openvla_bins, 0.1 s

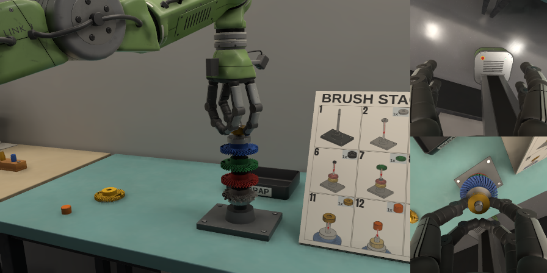R 51 -16 743, 3 97 23, 59 16 -79, 26, tips 18 -20 147, 18 22 146, -18 6 142, -18 -6 142. L -656 63 684, 4 97 23, 99 -1 -11, 126, tips 18 74 147, 18 -74 147, -18 -74 147, -18 74 147. Base. Camera 360, -4 -97 -23

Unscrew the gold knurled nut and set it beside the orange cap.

129 128 127 128 103 122 23 128 122 130 128 135 131 128 129 129 128 127 129 128 128 128 128 128 128 255 128 128 128 128 128 128 128 128 128 128 128 128 128 128 128
